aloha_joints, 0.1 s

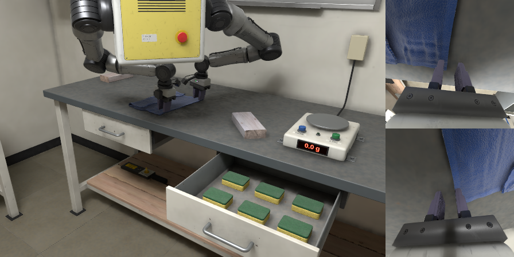R joints 38 62 -78 127 46 -72 -53, 330 -264 205, 9 5 -99, 85 51 10, 26. L joints 57 2 -112 118 47 -93 64, 206 -56 204, 9 5 -99, -85 -51 -11, 26. Torso joints 482. Base. Camera -1157 212 700, 88 -26 -40, -28 -96 1
[0.992, 0.037, -1.958, 2.058, 0.826, -1.627, 1.116, 0.27, 0.664, 1.086, -1.364, 2.215, 0.805, -1.262, -0.926, 0.27, 0.482, 0.000, 0.000, 0.000]

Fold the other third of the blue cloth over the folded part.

[0.991, 0.040, -1.957, 2.045, 0.827, -1.617, 1.107, 0.27, 0.666, 1.077, -1.364, 2.197, 0.807, -1.257, -0.933, 0.27, 0.482, 0.000, 0.000, 0.000]
